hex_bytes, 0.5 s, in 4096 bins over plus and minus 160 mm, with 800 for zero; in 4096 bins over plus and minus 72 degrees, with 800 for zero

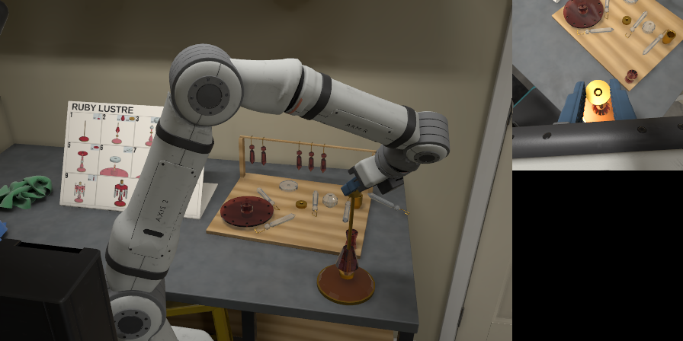R 188 525 870, -37 74 56, 83 -1 56, 29. Camera 1607, -1 49 87, 100 2 0

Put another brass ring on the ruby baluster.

70C7FE90D800800800FED
